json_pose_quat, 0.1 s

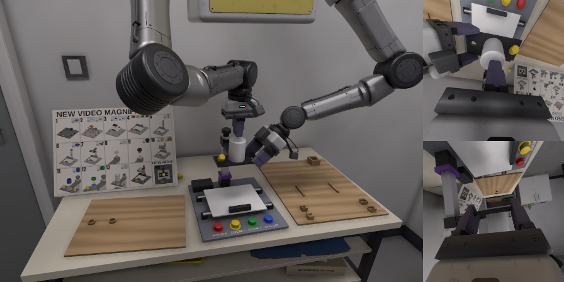R -22 -39 195, 1 70 -71, -100 2 0, 63. L -22 21 290, 1 0 -100, 3 100 0, 0. Base. Camera -713 288 584, 88 -24 -41, -25 -97 1
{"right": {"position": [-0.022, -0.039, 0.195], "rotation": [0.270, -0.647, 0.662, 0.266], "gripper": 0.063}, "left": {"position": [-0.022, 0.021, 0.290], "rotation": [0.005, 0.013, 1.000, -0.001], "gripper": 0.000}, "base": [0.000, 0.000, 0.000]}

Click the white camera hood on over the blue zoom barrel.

{"right": {"position": [-0.021, -0.039, 0.195], "rotation": [0.273, -0.646, 0.662, 0.264], "gripper": 0.053}}
